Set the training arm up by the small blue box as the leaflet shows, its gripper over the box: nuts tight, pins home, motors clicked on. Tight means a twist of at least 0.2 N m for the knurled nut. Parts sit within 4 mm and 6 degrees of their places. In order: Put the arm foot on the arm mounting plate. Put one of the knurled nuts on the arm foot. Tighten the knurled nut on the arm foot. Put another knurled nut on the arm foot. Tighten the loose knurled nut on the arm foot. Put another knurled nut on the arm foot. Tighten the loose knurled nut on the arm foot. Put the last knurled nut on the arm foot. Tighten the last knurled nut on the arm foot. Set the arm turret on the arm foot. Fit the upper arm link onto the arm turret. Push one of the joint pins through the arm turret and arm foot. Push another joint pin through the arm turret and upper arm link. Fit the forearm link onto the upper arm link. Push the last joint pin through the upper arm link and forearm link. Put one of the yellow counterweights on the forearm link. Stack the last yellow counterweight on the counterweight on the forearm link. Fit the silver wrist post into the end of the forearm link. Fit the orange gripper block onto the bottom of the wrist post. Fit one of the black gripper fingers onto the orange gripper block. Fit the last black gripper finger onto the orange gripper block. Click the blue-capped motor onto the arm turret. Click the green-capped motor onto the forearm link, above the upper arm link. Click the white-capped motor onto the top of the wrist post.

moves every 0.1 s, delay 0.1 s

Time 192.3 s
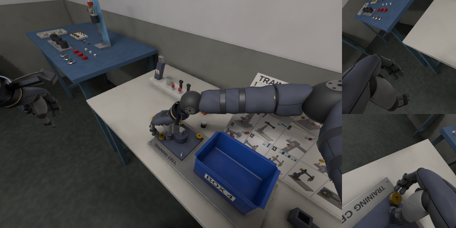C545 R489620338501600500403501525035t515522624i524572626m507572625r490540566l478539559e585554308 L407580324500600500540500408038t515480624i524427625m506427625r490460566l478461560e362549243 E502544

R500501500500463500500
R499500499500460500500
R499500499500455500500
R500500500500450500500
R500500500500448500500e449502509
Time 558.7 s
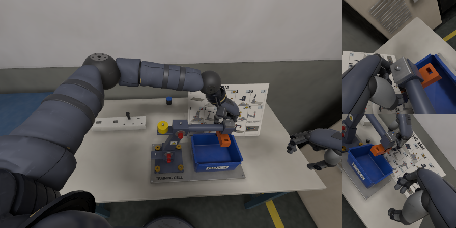C549 R597601295500600500455500589041t515518624i523575625m506575626r490540566l479539560e636552200 L552618338494600500400494493019t515477624i515429626m507456569r490459562l478460556e452554332 E519548

L500490500m500500505r500500502l500500502
L500480500r500500502
L500476500r500500502
L500479500r500500502l500500502
L500487500
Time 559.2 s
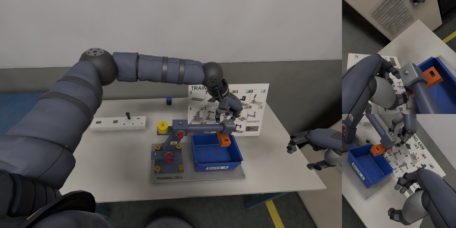C549 R597601295500600500455500589041t515518624i523575625m506575626r490540566l479539560e636552200 L552608338495600500400495493019t515477624i515429626m507456574r490459565l478460558e451550333 E519548

Lr500501501
Ll501501501
hold
L499500501t500501500i500499500
L493499509502500500500
L485498519504500500500e486494500
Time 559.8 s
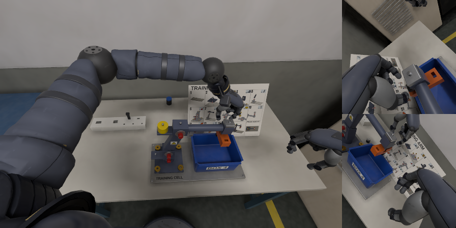C549 R597601295500600500455500589041t515518624i523575625m506575626r490540566l479539560e636552200 L550607340494600501400494493020t515477624i515428626m507456574r490460566l479461560e450549333 E519548

L473499528506500500500
L463500533508500500500
L456503534509500500500
L452506534509501500500e460503495
L449509531508501500500e459501492
